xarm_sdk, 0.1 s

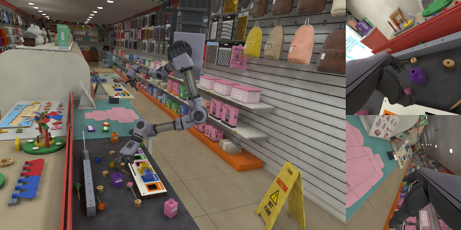R 541 -698 328, -35 -46 -82, 62 -77 16, 96, tips 15 -12 123, 26 105 124, 5 106 125, -16 106 122, -40 102 103. L 253 398 118, -1 0 -100, -47 -88 0, 76, tips 15 -2 124, 25 -92 126, 5 -92 125, -11 -40 65, -27 -38 58. Base. Camera -100 1462 745, 11 -95 -28, -99 -14 8
right.set_servo_cartesian([541.2, -698.3, 328.5, 168.8, 33.6, 32.7])
right.set_gripper_position(850)
right.move_thumb(15.0, -12.0, 123.1)
right.move_index(25.9, 105.4, 124.4)
right.move_middle(5.0, 106.3, 125.3)
right.move_ring(-16.1, 106.2, 121.7)
right.move_little(-39.7, 102.0, 103.2)
left.set_servo_cartesian([252.7, 397.9, 118.2, 179.8, 0.3, -28.3])
left.set_gripper_position(669)
left.move_thumb(14.6, -1.6, 124.4)
left.move_index(24.6, -92.1, 125.6)
left.move_middle(5.0, -92.2, 125.2)
left.move_ring(-11.3, -40.0, 64.9)
left.move_little(-27.2, -38.2, 57.8)
base.move(0.0, 0.0, 0.0)

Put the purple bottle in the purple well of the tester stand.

right.set_servo_cartesian([541.5, -698.3, 328.6, 168.8, 33.6, 32.7])
left.set_servo_cartesian([286.5, 411.9, 116.2, 180.2, -0.1, -45.5])
left.set_gripper_position(676)
left.move_thumb(14.7, -0.8, 124.3)
left.move_index(24.7, -91.8, 125.5)
left.move_ring(-11.4, -39.9, 65.7)
left.move_little(-27.4, -37.9, 59.1)
base.move(0.1, -0.1, 0.0)
